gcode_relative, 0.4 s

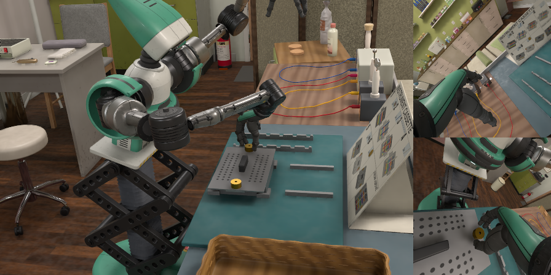R 442 -51 74, 0 0 -100, -82 57 0, 37, tips 15 21 125, 23 72 126, 7 73 125, -10 40 66, -21 40 59. L 481 280 409, 0 0 -100, -100 0 0, 96, tips 15 12 123, 21 -106 124, 4 -106 125, -13 -107 122, -28 -104 102. Base. Camera 893 -1366 765, -37 82 -43, 92 38 -8

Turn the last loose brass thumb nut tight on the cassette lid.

T1 G91 G1 X-5.1 Y-5.3 Z59.2 A0.0 B0.0 C0.0 S50.1
T1 M100 (thumb) 0.6 -9.1 0.0
T1 M100 (index) 0.0 9.1 0.0
T1 M100 (middle) 0.0 9.1 0.0
T1 M100 (little) -0.4 -1.0 0.8
